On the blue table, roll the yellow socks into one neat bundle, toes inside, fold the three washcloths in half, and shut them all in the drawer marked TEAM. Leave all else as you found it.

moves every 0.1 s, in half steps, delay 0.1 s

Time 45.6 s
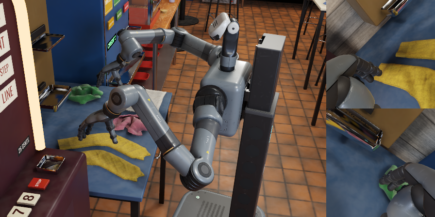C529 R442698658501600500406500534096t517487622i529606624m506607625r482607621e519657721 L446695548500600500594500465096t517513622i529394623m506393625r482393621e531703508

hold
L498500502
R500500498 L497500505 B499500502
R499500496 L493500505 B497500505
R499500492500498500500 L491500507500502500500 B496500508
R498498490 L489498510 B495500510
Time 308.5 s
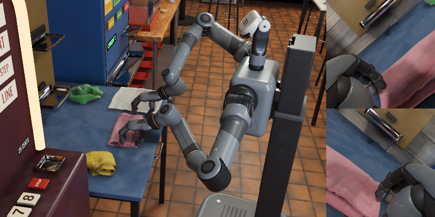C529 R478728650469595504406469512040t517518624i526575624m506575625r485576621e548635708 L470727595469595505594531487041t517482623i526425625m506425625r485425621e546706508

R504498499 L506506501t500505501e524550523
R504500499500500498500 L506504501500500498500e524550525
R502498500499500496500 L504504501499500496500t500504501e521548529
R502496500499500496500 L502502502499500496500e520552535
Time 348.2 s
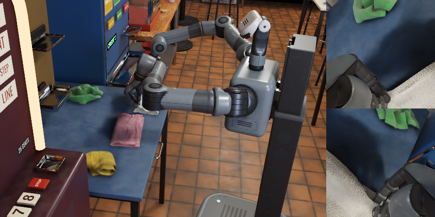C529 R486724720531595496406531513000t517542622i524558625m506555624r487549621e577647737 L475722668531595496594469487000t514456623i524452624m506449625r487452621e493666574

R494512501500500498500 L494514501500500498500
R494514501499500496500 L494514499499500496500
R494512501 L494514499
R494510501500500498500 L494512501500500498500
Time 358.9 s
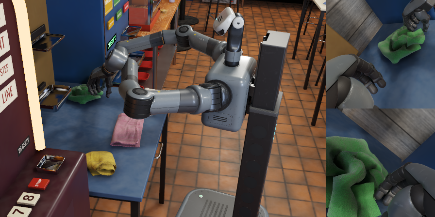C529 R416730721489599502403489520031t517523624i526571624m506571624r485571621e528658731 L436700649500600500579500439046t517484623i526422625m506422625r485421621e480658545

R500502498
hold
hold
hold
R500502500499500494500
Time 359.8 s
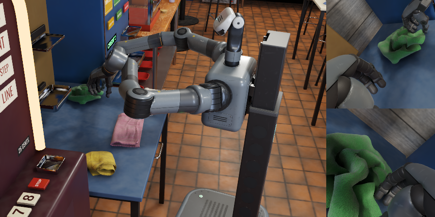C529 R416731720497600500402497520031t517523624i526571624m506571624r485571621e526662729 L436700649500600500579500439046t517484623i526422625m506422625r485421621e480658545

hold
hold
Rt500505500i500496500m500495500r500495500
hold
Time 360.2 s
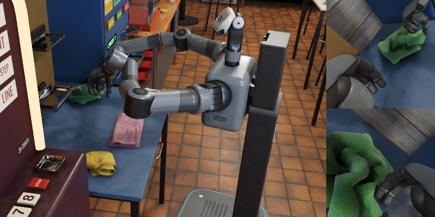C529 R416731720498600500402498520030t517524624i526571624m506570624r485570621e526662729 L436700649500600500579500439046t517484623i526422625m506422625r485421621e480658545

Rt500505500r500495500
Rt500504500i500496500m500495500r500495500
Rt500504500i500496500r500495500
Rt500504500i500496500m500495500r500495500
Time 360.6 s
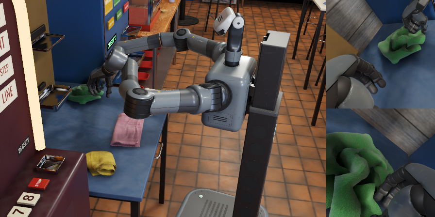C529 R416731720498600500402498520019t517529624i525567625m506564624r486564621e526662729 L436700649500600500579500439046t517484623i526422625m506422625r485421621e480658545

Rt500504500i500495500m500495500r500495500
Rt500504500i500495500m500495500r500495500
Rt500504500i500495500m500495500r500495500
Rt500504500i500495500m500495500r500494500
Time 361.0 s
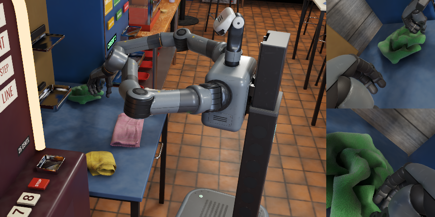C529 R416731720498600500402498520009t517534624i525562625m506558625r486558621e526662729 L436700649500600500579500439046t517484623i526422625m506422625r485421621e480658545

Rt500505500i500495500m500495500r501494500
Rt500505500i499495500m500495500r501494500
Rt500505500i499494500m500495500r501494500
Rt500505500i499494500m500495500
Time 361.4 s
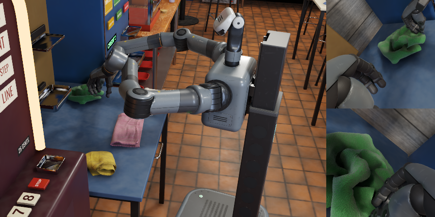C529 R416731720498600500402498520000t517539624i524556625m506552625r487551621e526662729 L436700649500600500579500439046t517484623i526422625m506422625r485421621e480658545

Rt500505500i499494500m500495500
Rt500506500i499493499
Rt500507498m500497499
Rt502521492i499487495m500493497
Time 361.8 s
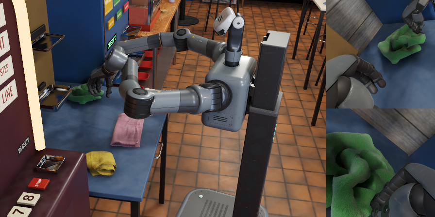C529 R416731720498600500402498520000t517542625i524552625m506549625r487548621e526662729 L436700649500600500579500439046t517484623i526422625m506422625r485421621e480658545

Rt504532484i498481491m500490494
Rt505534482i498478490m500489494
hold
hold
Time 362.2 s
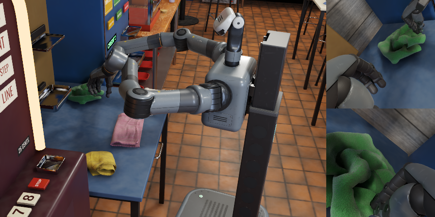C529 R416731720498600500402498520000t516546623i524551625m506548625r487548621e526662729 L436700649500600500579500439046t517484623i526422625m506422625r485421621e480658545

hold
hold
hold
R500500502
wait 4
R500500500
hold
hold
hold
R500494500
R502486500
R506478499500500502500
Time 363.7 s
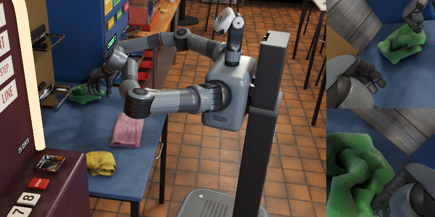C529 R416730720498600500402498520000t516546623i524551625m506548625r487548621e526661729 L436700649500600500579500439046t517484623i526422625m506422625r485421621e480658545

R506472499501500504500
R506468499
R506470499500500502500
R506476499
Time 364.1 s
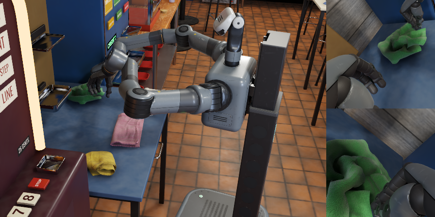C529 R417725720496600500402496520000t516546623i524551625m506548625r487548621e528658730 L436700649500600500579500439046t517484623i526422625m506422625r485421621e480658545

R504484499500500502500
R502490500
Rt501496501i500501500m500504500r500503500
R500500500t501496500
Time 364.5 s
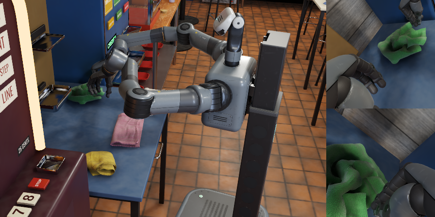C529 R418722720495600501402495520000t516545623i524551625m506548625r487548621e529656732 L436700649500600500579500439046t517484623i526422625m506422625r485421621e480658545

Rt500496500i500501500m500504500
hold
Rt500501499i500498499m500501500
Rt500503499m500499500
Rt500504498i500497499m500499499
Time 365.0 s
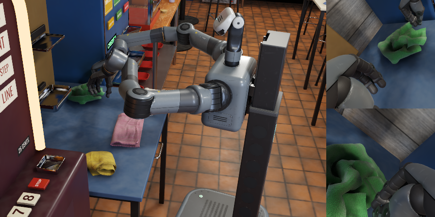C529 R418722720495600501402495520000t516542623i524553625m506552625r487551621e529656732 L436700649500600500579500439046t517484623i526422625m506422625r485421621e480658545

Rt500503499r500501500
R500500500500504498500t500497500i500503500m500504500r499506500
R500500498499506496500t500485501i501512501m500514501r499514501
R502498498499510494500t501477501i502521501m500518501r498523500
R502498500497514494500t501478500i502520500m500519500
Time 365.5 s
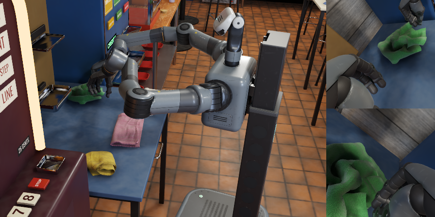C529 R418722720497600500403497523008t516535623i525559626m506560625r486560622e528655730 L436700649500600500579500439046t517484623i526422625m506422625r485421621e480658545

R502498498497516492500i501514499m500513499r499511499
R502500498496518488500r500505499
R500500498496518488500t500499500i500502499
R500500498496518490500
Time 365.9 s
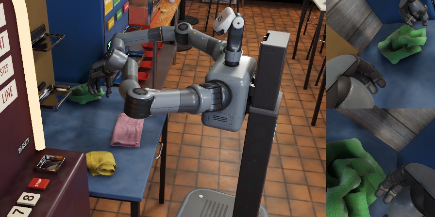C529 R419722720503600498406503534041t516518623i526576625m506575625r485575621e526655728 L436700649500600500579500439046t517484623i526422625m506422625r485421621e480658545

R500500500496518490500
R502500498496518488500
R502500498496518490500
R500500498497516492500
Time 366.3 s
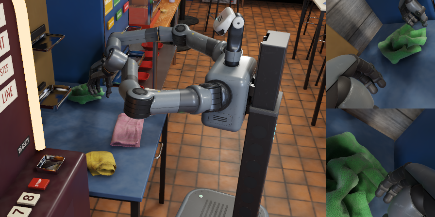C529 R419722719511599494413513547042t516518623i526576624m506576625r485576621e522655722 L436700649500600500579500439046t517484623i526422625m506422625r485421621e480658545

R500504500497512492500
R502510500497510494500
R502516498495508495500
R502518500497508496500
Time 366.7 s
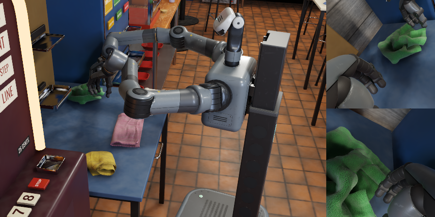C529 R419723719515598490418518554042t516518623i526576624m506576625r485576621e520657720 L436700649500600500579500439046t517484623i526422625m506422625r485421621e480658545

R500520500497508496500
R500520500497506496500
R500518500497504496500
R500512498500504498500
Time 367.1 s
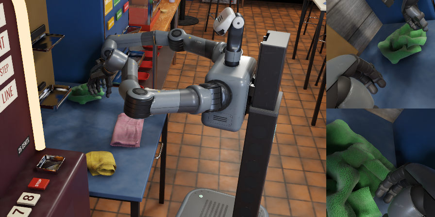C529 R419727719517598487422522558042t516518623i526576624m506576625r485576621e518660718 L436700649500600500579500439046t517484623i526422625m506422625r485421621e480658545

R500506500
hold
hold
hold
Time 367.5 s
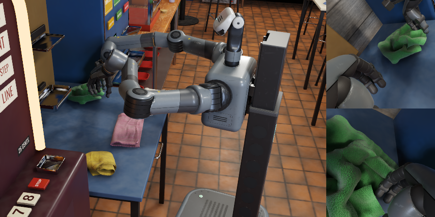C529 R419729718518597487423522560042t516518623i526576624m506576625r485576621e518661717 L436700649500600500579500439046t517484623i526422625m506422625r485421621e480658545

Rt500505500i500496500m500495500r500496500
hold
Rt500505500i500496500m500495500r500495500
R500500500t500504500i500496500m500495500r500496500
Rt500503500i500496500m500495500r500496500
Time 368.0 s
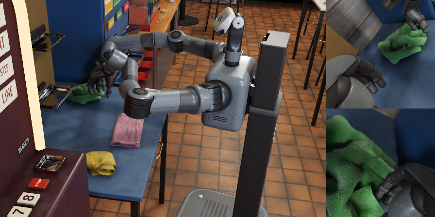C529 R419729718518597487423522560033t517522623i526572624m506571625r485572621e518661717 L436700649500600500579500439046t517484623i526422625m506422625r485421621e480658545

Rt500503500i500496500m500495500r500496500
Rt500503500i500496500m500495500r500496500
Rt500504500i500496500m500495500r500496500
Rt500504500i500496500m500495500r500496500
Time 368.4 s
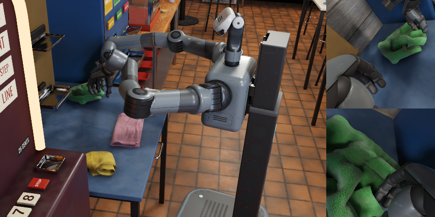C529 R419729718518597487423522560023t517526623i525567624m506565625r486567621e518661717 L436700649500600500579500439046t517484623i526422625m506422625r485421621e480658545

Rt500504500i500496500m500495500r500496500
Rt500504500i500496500m500495500r500496500
Rt500504500i500496500m500495500r500496500
Rt500504500i500496500m500494500r500496500
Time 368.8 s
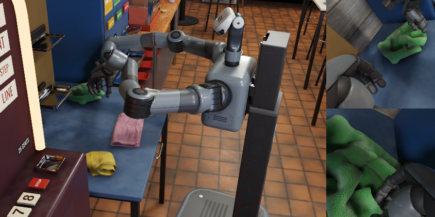C529 R419729718518597487423522560013t517531623i525562624m506559625r486562621e518661717 L436700649500600500579500439046t517484623i526422625m506422625r485421621e480658545

Rt500504500i500496500m500494500r500496500
Rt500504500i500496500m500494500r500496500
Rt500504500i500495500m500494499r500496500
Rt500504500i500495500m500494499r500496500
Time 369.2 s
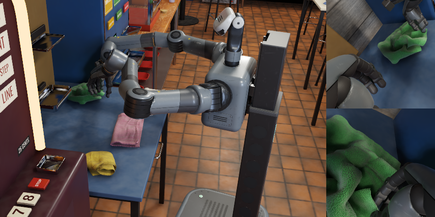C529 R419729718518597487423522560003t517535624i524558625m506552625r486557621e518661717 L436700649500600500579500439046t517484623i526422625m506422625r485421621e480658545

R502500500t500505500i500495500r500496500
Rt500506500i499494500r500495500
R500500500t500503499i499494499m500497499r500495500
Rt500505499r500495500
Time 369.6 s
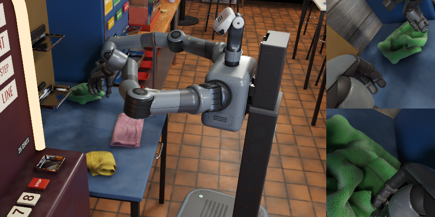C529 R419729718518597487423522560000t516535625i524554626m506550626r487552621e518661717 L436700649500600500579500439046t517484623i526422625m506422625r485421621e480658545

Rt502517494i499491496m500494497r500496500
Rt504530488i499485493m500491495
Rt505539481i498479490m500487493
hold
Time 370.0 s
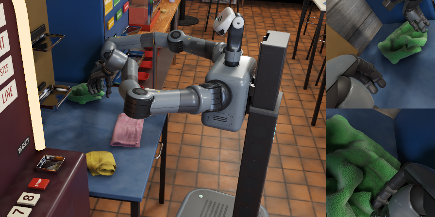C529 R419729718518597487423522560000t517536624i524552625m506550626r487548621e518661717 L436700649500600500579500439046t517484623i526422625m506422625r485421621e480658545

Rm500488493
R500502500t505537482
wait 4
R500502500
hold
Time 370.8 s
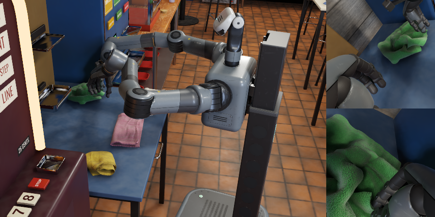C529 R419729718518597487423522560000t516537624i524552625m506550626r487548621e518661717 L436700649500600500579500439046t517484623i526422625m506422625r485421621e480658545

hold
hold
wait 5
R502494500
R504486499500498502500
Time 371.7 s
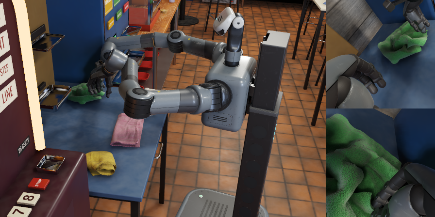C529 R419729718518597487423522560000t516537624i524552625m506550626r487548621e518661717 L436700649500600500579500439046t517484623i526422625m506422625r485421621e480658545

R506478499503496504500
R506474499503496506500
R508472497505496505500e516466514
R508468499505494505500
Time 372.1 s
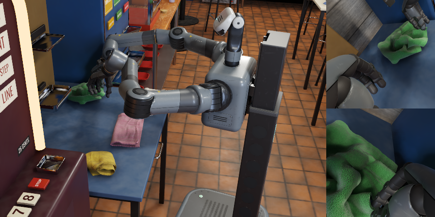C529 R420725718515598489421519558000t516537624i524552625m506550626r487548621e520658720 L436700649500600500579500439046t517484623i526422625m506422625r485421621e480658545

R508468499503494506500
R508474499503496506500
R504480499503498506500
R502484500503498504500
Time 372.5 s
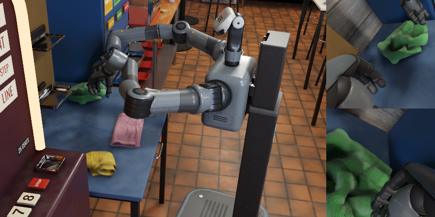C529 R422718718510599492418513556000t516537624i524552625m506550626r487548621e523650723 L436700649500600500579500439046t517484623i526422625m506422625r485421621e480658545

R502492498
hold
hold
R500492498500498500500 L502500500502502502500
R501482496500498502500 L506500499
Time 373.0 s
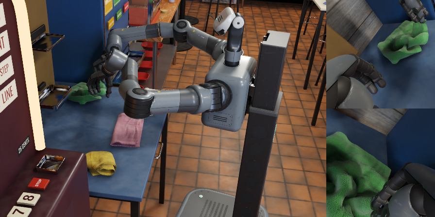C529 R422717718510599493417512555000t516537624i524552625m506550626r487548621e524649723 L436700649500600500579500439046t517484623i526422625m506422625r485421621e480658545

R501470494503496504500 L508500499503504504500
R501460494503494506500 L510500500505508505500
R502452489503494508500 L512500500505510507500
R504442487505492507500 L514500500507510507500
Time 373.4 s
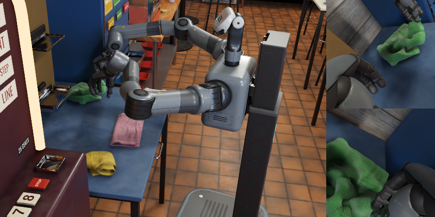C529 R422712717508600495416509553000t516537624i524552625m506550626r487548621e525647724 L437700649497600502577504436046t517484623i526422625m506422625r485421621e481658543

R506436487505492507500 L516500499507510507500
R508432487505492507500 L516500499507512509500
R510432486503492508500 L516500501507512509500
R510432486503492508500 L514500502507510507500
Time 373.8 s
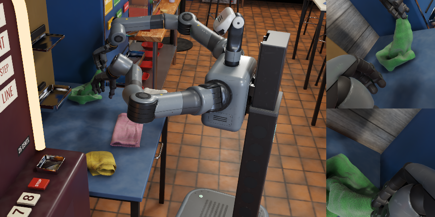C529 R423698714502600499412502548000t516537624i524552625m506550626r487548621e529640725 L440700649492599508571512430046t517484623i526422625m506422625r485421621e484659539

R514432486503492506500 L512500502507510507500
R516434485503494504500 L512500502507510507500
R520434485503494504500e524468500 L512500502509508507500
R520432485503492506500e527468502 L512500502509508507500
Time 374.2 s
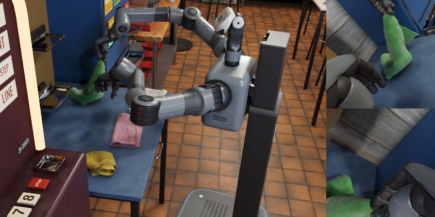C529 R425684711497600501410497543000t516537624i524552625m506550626r487548621e534633727 L443700650487598515564519426046t517484623i526422625m506422625r485421621e486660535

R522432486503492506500e527472504 L512502502507510505500
R522434488501494504500 L515500504507510505500
R522434488501494504500 L513502504507508507500
R520434487503494504500 L513502504509508507500
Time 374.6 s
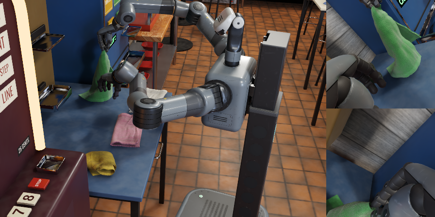C529 R430667708493600503408492538000t516537624i524553625m506550626r487548621e541626728 L446700651483596522558528423046t517484623i526422625m506422625r485421621e489661531

R520432489503494504500 L515500506509508507500
R520434489501494504500 L515500506509508507500
R521436491501494504500 L515502506509508505500
R519442493 L515502506507508505500
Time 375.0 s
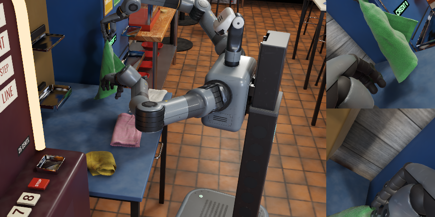C529 R434655706490599504407489534000t516537624i524553625m506550626r487548621e544623728 L449700652480594529552535422046t517484623i526422625m506422625r485421621e490662530

R515450494500496502500 L513502506507508505500
R511460494500496502500 L511502504507506503500
R510470496500498502500 L507500505504504501500
R508480497500498502500 L505500503502502502500
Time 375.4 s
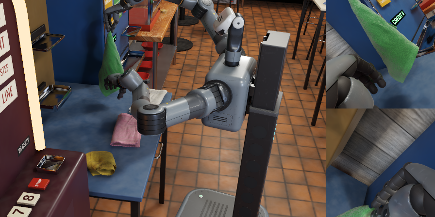C529 R437644704488599504406487531000t517537624i524553625m506550626r487548621e547621727 L451700653479591535547541422046t517484623i526422625m506422625r485421621e492664528

R504490497
L502500502
hold
hold
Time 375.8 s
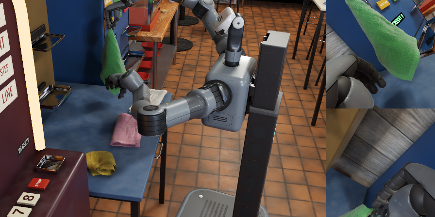C529 R438641704487599504406486530000t517537624i524553625m506550626r487548621e548620727 L452700654479591536546542422046t517484623i526422625m506422625r485421621e492665528

hold
hold
hold
hold
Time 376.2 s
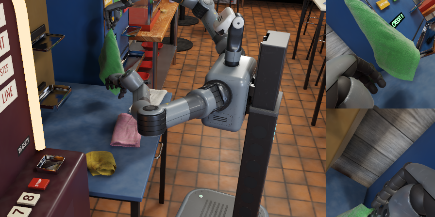C529 R438641704487599504406486530000t517537624i524553625m506550626r487548621e548620727 L452700654479591536546542422046t517484623i526422625m506422625r485421621e492665528

hold
hold
hold
hold
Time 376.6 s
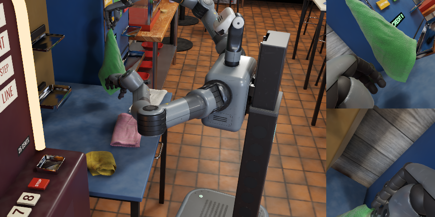C529 R438641704487599504406486530000t517537624i524553625m506550626r487548621e548620727 L452700654479591536546542422046t517484623i526422625m506422625r485421621e492665528

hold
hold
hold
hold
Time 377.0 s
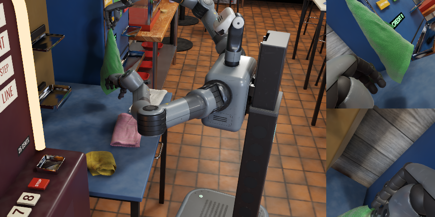C529 R438641704487599504406486530000t517537624i524553625m506550626r487548621e548620727 L452700654479591536546542422046t517484623i526422625m506422625r485421621e492665528

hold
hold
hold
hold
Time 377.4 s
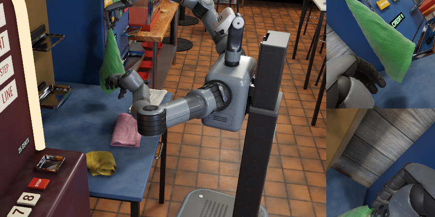C529 R438641704487599504406486530000t517537624i524553625m506550626r487548621e548620727 L452700654479591536546542422046t517484623i526422625m506422625r485421621e492665528

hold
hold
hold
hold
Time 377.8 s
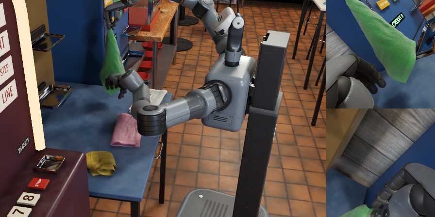C529 R438641704487599504406486530000t517537624i524553625m506550626r487548621e548620727 L452700654479591536546542422046t517484623i526422625m506422625r485421621e492665528

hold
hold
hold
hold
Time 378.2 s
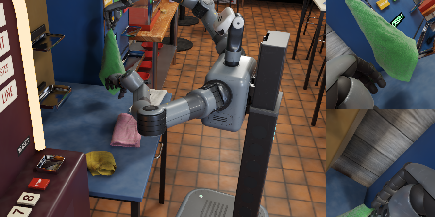C529 R438641704487599504406486530000t517537624i524553625m506550626r487548621e548620727 L452700654479591536546542422046t517484623i526422625m506422625r485421621e492665528

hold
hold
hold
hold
